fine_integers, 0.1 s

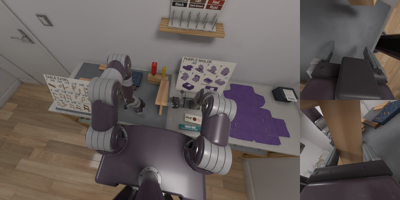R 421 -16 152, 1 100 -4, 83 -3 -56, 70. L 352 118 79, 7 -37 -93, -99 -16 -1, 94. Base. Head 10 62. Camera 8 11 927, 46 8 -88, 17 -99 0
42147,-1607,15184,-14718,-7698,-7532,6974,35152,11810,7862,21807,-18580,4387,9369,0,0,0,1679,10830

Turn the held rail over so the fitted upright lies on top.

42658,-1795,14693,-13822,-9616,-9446,5955,35135,11812,7862,21809,-18583,4384,9369,-9,7,-1,1699,10826
